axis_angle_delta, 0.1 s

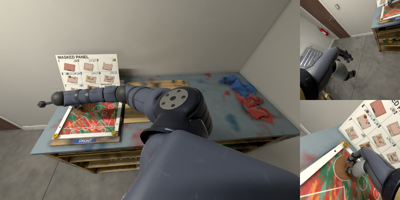R 689 -282 918, 1 0 -100, 67 -74 1, 8, tips 15 34 124, 23 57 126, 7 58 125, -10 43 56, -22 42 51. L 375 482 1241, 0 0 -100, -94 34 0, 34, tips 15 -22 124, 24 -72 126, 6 -71 125, -10 -40 66, -22 -39 60. Base. Head -66 49. Camera 81 -71 1497, 27 -60 -75, -91 -41 0

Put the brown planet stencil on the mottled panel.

right position: 0.0 0.0 -0.1; rotation: 0.46 0.58 0.67 0.1; gripper: 0.0; thumb: 0.0 0.8 -0.2; index: -0.1 -0.4 -0.1; middle: 0.0 -0.4 -0.1; ring: 0.0 0.0 0.0; little: 0.0 0.0 0.1
left position: 0.0 0.0 0.0; gripper: 3.4; thumb: 0.0 0.0 0.0; index: 0.0 0.0 0.0; middle: 0.0 0.1 0.0; ring: 0.0 0.0 0.0; little: 0.0 0.0 0.0
base: 0.0 0.0 0.0
